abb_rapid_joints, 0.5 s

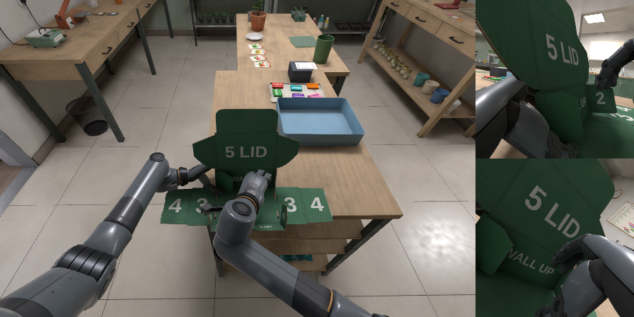R joints 7 13 -55 102 -45 -84 78, 497 -48 859, 34 -18 -92, 87 -31 38, 64, tips 17 7 124, 27 87 125, 6 87 125, -16 88 121. L joints 26 16 -12 58 105 -65 -50, 575 42 806, -22 -81 -55, -74 50 -45, 54, tips 24 -13 123, 27 -83 125, 6 -83 125, -16 -84 121. Torso joints 686. Base. Head 0 49. Camera 123 1 1439, 66 0 -75, 0 -100 0
T_ROB_R: MoveAbsJ [7.1,12.7,-54.5,101.6,-45.3,-84.3,77.6], vmax, fine, tool0;
T_ROB_R: g_MoveTo 63.7;
T_ROB_R: Set_thumb [17.0,7.0,123.8];
T_ROB_R: Set_index [27.2,87.2,125.0];
T_ROB_R: Set_middle [5.6,87.3,124.7];
T_ROB_R: Set_ring [-16.2,87.6,121.1];
T_ROB_L: MoveAbsJ [26.1,16.5,-12.3,58.3,105.5,-64.7,-49.6], vmax, fine, tool0;
T_ROB_L: g_MoveTo 53.8;
T_ROB_L: Set_thumb [24.1,-12.7,123.1];
T_ROB_L: Set_index [26.9,-83.0,124.7];
T_ROB_L: Set_middle [5.6,-82.8,124.7];
T_ROB_L: Set_ring [-15.9,-83.6,120.8];
Set_torso [686.1];
Set_base [0.0,0.0,0.0];
Set_head [0.0,48.7];

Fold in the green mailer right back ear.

T_ROB_R: MoveAbsJ [6.9,13.0,-54.3,100.1,-45.2,-82.9,78.7], vmax, fine, tool0;
T_ROB_R: g_MoveTo 64.0;
T_ROB_R: Set_thumb [17.1,6.7,123.8];
T_ROB_R: Set_index [27.2,87.5,125.0];
T_ROB_R: Set_middle [5.6,87.0,124.7];
T_ROB_R: Set_ring [-16.4,87.3,121.1];
T_ROB_L: MoveAbsJ [24.9,15.4,-11.3,57.9,105.4,-64.0,-55.6], vmax, fine, tool0;
T_ROB_L: g_MoveTo 72.0;
T_ROB_L: Set_thumb [1.1,5.2,120.1];
T_ROB_L: Set_index [27.2,-83.6,124.8];
T_ROB_L: Set_middle [5.6,-83.2,124.6];
T_ROB_L: Set_ring [-16.0,-83.8,120.8];
Set_torso [685.0];
